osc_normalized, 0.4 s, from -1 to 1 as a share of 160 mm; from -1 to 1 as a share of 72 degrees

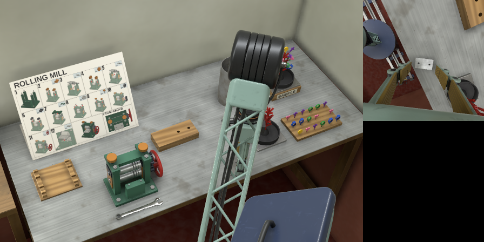R -410 -480 57, 0 0 -100, -54 -84 0, 88. Base. Camera 411 469 1611, -34 -58 -74, -88 47 4

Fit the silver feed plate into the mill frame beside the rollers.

[-0.008, -0.006, -0.171, 0.000, 0.000, 0.000, 0.00, 0.000, 0.000, 0.000]
